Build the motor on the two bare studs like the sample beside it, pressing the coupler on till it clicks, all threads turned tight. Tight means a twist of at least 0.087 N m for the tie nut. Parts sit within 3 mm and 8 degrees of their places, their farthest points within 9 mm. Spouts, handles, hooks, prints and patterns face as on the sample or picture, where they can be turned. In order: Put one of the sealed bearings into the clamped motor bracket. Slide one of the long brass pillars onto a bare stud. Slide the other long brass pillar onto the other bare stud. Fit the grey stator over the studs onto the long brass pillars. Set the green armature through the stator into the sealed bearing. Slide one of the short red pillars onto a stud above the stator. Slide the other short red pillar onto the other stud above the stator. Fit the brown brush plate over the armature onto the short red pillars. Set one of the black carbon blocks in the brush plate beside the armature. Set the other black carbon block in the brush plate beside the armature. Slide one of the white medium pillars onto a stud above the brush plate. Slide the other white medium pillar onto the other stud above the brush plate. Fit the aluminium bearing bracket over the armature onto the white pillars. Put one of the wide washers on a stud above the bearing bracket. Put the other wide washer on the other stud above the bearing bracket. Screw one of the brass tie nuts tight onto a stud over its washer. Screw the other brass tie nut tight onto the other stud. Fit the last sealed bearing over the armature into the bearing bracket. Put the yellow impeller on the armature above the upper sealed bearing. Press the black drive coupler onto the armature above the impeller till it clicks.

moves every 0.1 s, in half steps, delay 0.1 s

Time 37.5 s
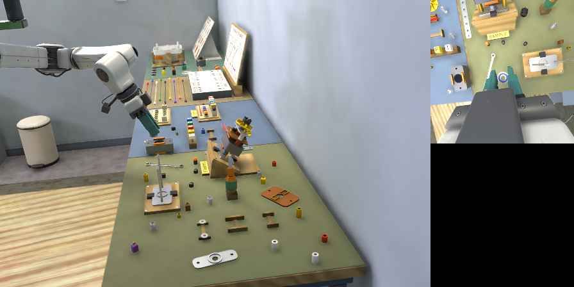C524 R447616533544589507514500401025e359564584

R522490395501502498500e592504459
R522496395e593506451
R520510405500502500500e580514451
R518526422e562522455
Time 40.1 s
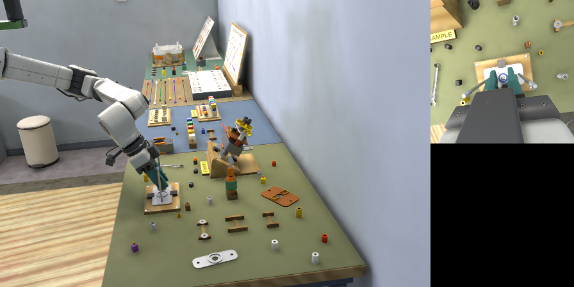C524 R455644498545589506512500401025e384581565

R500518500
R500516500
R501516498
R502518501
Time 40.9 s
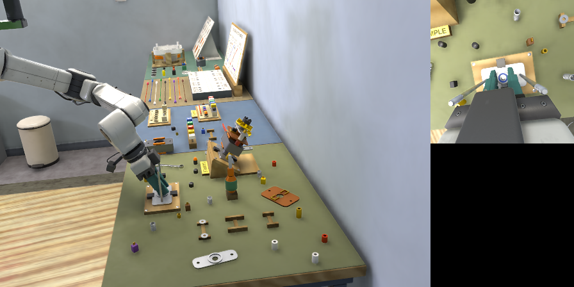C524 R455648498545589506512500401025e383583564

hold
R500496500
hold
hold
R500496500500500500510
R500496500500500500506
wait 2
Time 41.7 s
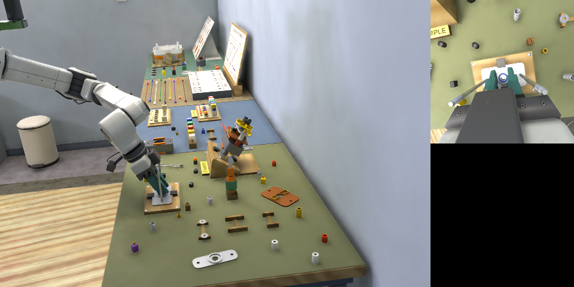C524 R455648498545589506512500401025e384582564

R498498499
hold
R498494499
R498482499
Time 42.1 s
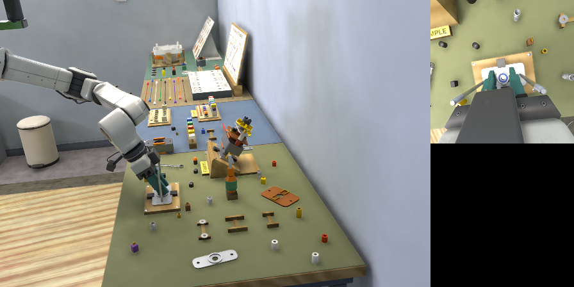C524 R455648498545589506512500401031e384582564

R500460500
R500432500
R500410500e516452514
R500398500e519444513
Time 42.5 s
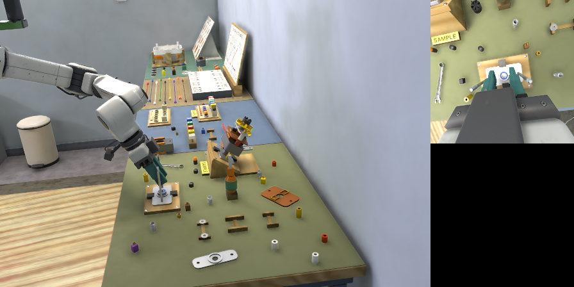C524 R455637498545589506512500401031e385579566

R500398500e517446511
R500406500e516450508
R500424500e513460505
R500448500e510470502
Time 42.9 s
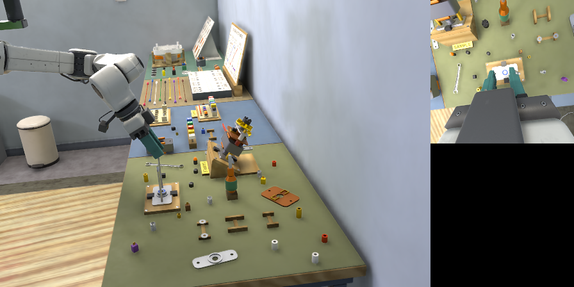C524 R455616498545589506512500401031e389567568

R500472500
hold
R500498500
hold
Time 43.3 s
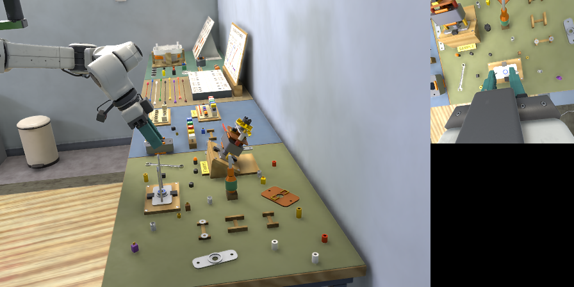C524 R455610498545589506512500401031e390563568

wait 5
B501500500
B505499499
R500502500 B511497498
B516495497
B521494497
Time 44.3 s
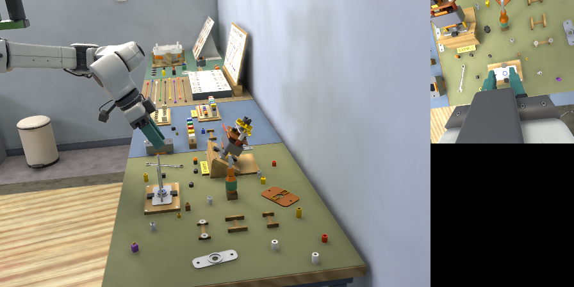C524 R457611498545589506512500401031e393563568

B525493496
B529492495
B532491494
B535490494
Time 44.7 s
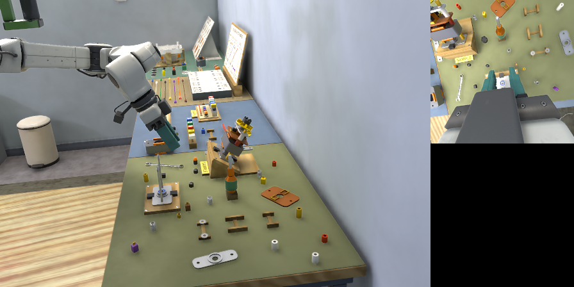C524 R469611494545589505511500401031e405563565

B537489494
B537489494
B537490494
B536490494
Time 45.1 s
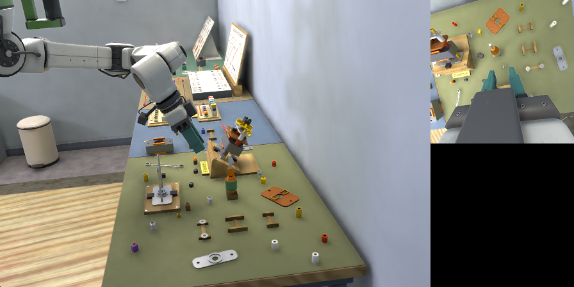C524 R486611488545589504509500400031e423563560

B534490494
B531491494
B528492495
B525493496
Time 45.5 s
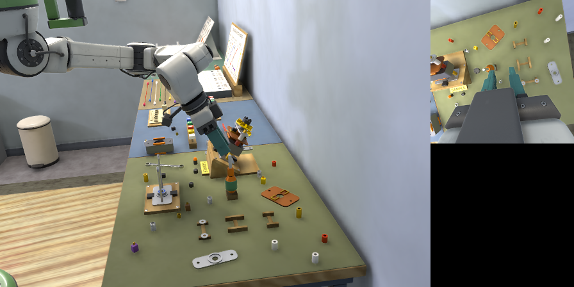C524 R502611482545589503507500400031e441563555

B520495497
B515496497
B509497498
hold
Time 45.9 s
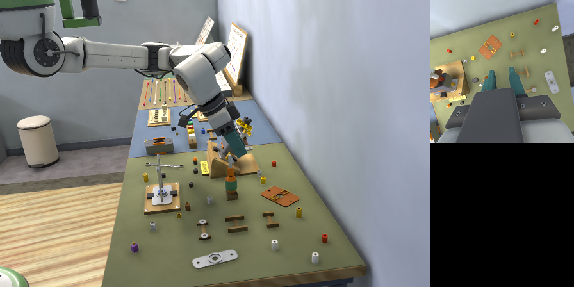C524 R511611479545589503506500400031e451563552

hold
hold
hold
R504502500500494504495
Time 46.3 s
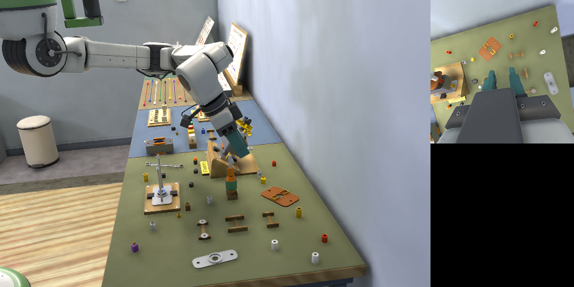C524 R512611478545589503506500400031e452563552

R509506499499486508500
R514512497498476512500
R518516498496470516500
R520516497496466518500
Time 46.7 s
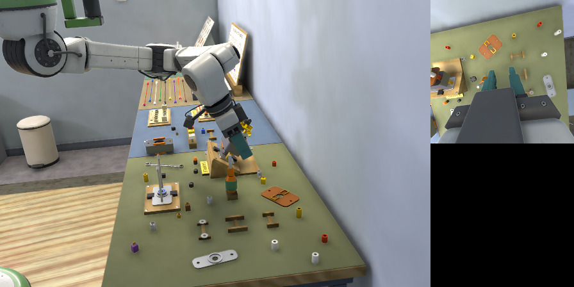C524 R514612478540592506516500401031e455564549

R518516496496466518500
R518516496494468517500
R520516497492468516500e521506472
R519516494492466516500
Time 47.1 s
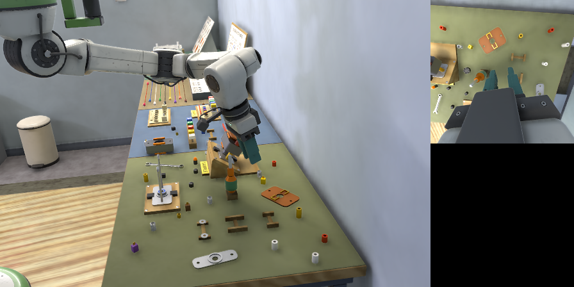C524 R518616477525596511540500408026e461567541

R519516494491466514500
R520518492489468513500
R520518492488468515500
R522518493488466515500
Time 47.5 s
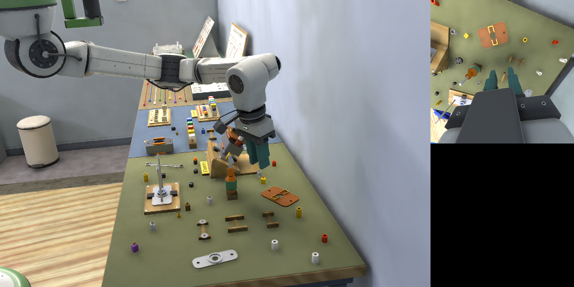C524 R522620476511599508561500421026e464570535

R522518493487466512500
R520518492486468510500
R522518491486468510500
R522520491486468510500
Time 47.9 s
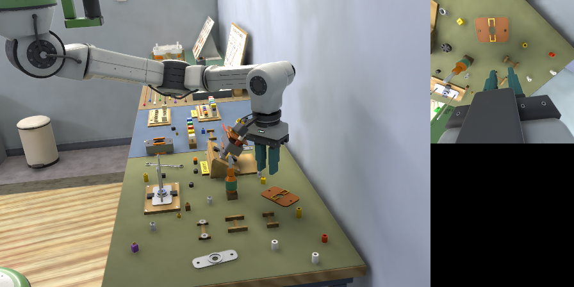C524 R527624474500600500579500439026e466574530

R522520491484466509500e504512484
R522520491483466506500
R525518490483468506500
R525518490483468505500
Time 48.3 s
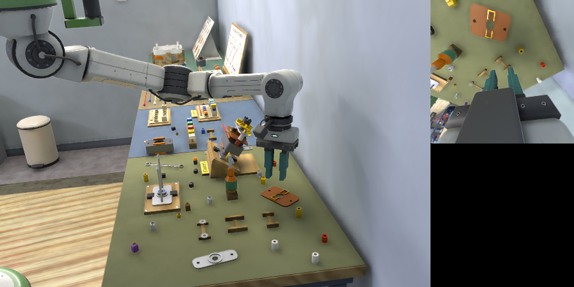C524 R532628472494599487592500460026e467577526

R525520490483466505500
R525520490482466502500
R526520488482468502500
R527520491480468501500
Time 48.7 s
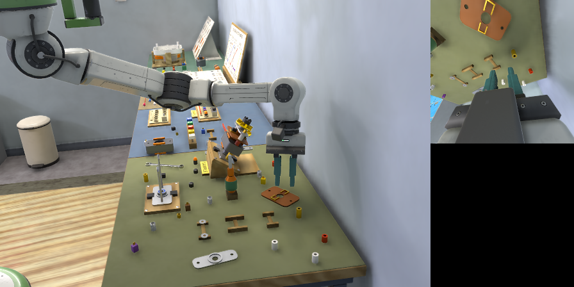C524 R538633470495596473599500484026e467581523

R529522491481466499500
R529528491482466498500
R524532492484470498500
R517532495490480498500
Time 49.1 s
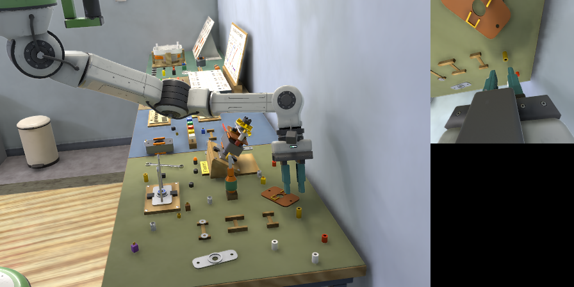C524 R544638468503591460600500509026e464587521

R510526497494490498500e494510498
R503516499
hold
R500500500
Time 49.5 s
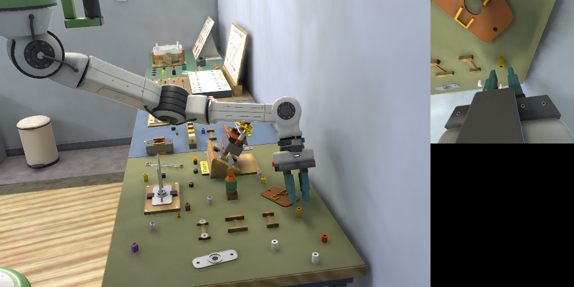C524 R546643467508589455598500519026e463590520

hold
R500500500
R498506499
R497512501
R497522501
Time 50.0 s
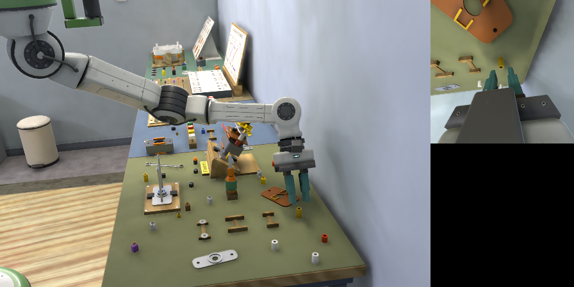C524 R546644467508589455598500518026e463590520

R499526502
R500524500
R500516500
hold
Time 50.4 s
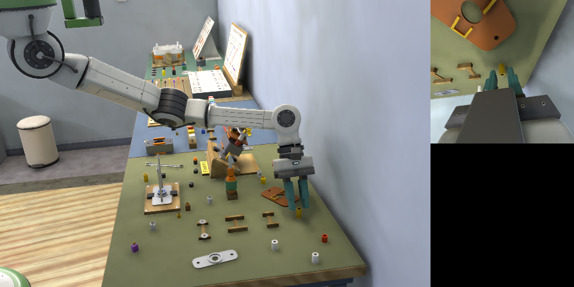C524 R546649468508589455598500518026e462591518

hold
R500500500500500500474
hold
hold
hold
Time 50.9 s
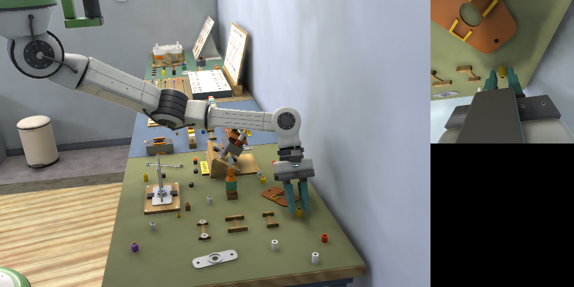C524 R546650468508589455598500518026e462592518

hold
hold
hold
hold
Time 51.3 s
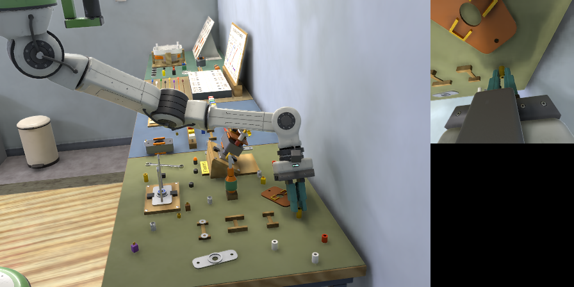C524 R546650468508589455598500518012e462592518

R500496500
R500486500
R497472501
R488452504500504500500
R475436510500508500500
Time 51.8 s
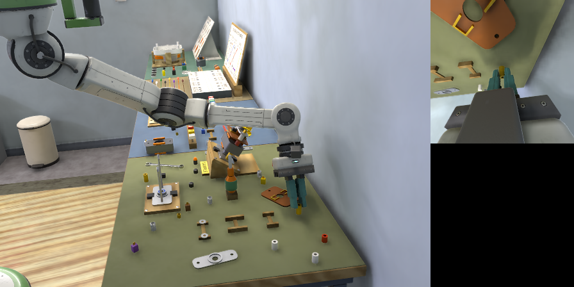C524 R545646468508589455598500518012e462591519

R447434521500518500500e476494549
R422442531500526500500e461502558
R410448537499530502500e455508558
R405452537499532502500e455508552
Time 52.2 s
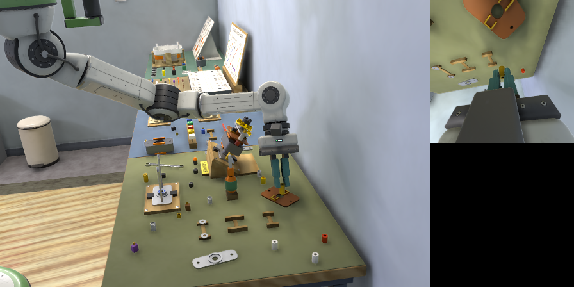C524 R533633473503589455600499504012e457591529

R405454537499534502500e454506549
R403456539499534502500e455504545
R403458539499534502500e454500545
R402460540499534502500e453480557
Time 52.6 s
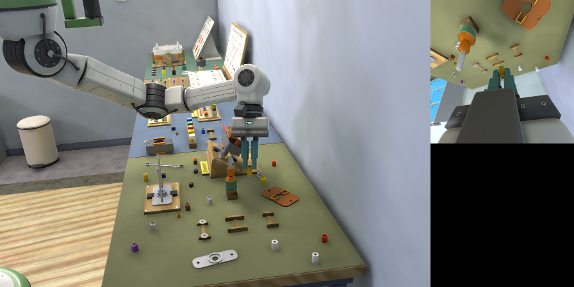C524 R513623481492589455598499480012e447593540

R401466542501534503500e452456572
R399470542501534503500e450442577
R399472542499536502500e448438572
R399474544499536502500e442440566
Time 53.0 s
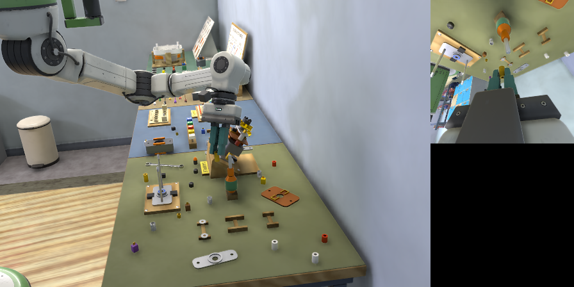C524 R492616490481590460590499457012e436585554

R398478545499536502500e438442558
R396480545499536502500e436438553
R396484545499536502500e434442546
R400486544499534502500e432442541
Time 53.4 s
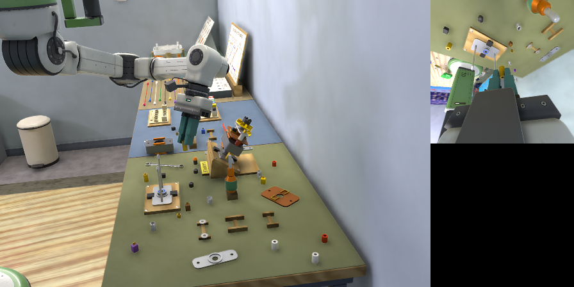C524 R470612500471590466576499435012e422572567

R413494538499530502500e438460528
R429504531499524502500e447480517
R456514520499516502500
R479520509
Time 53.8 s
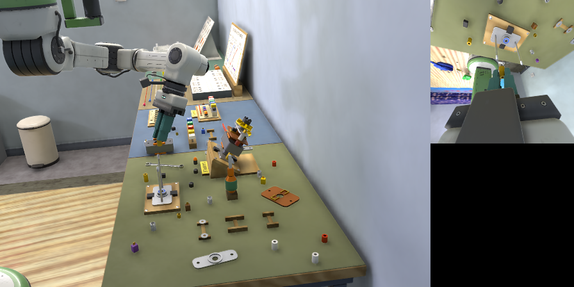C524 R453611507465589472561500421012e409564573

R495514502
hold
hold
R502510501
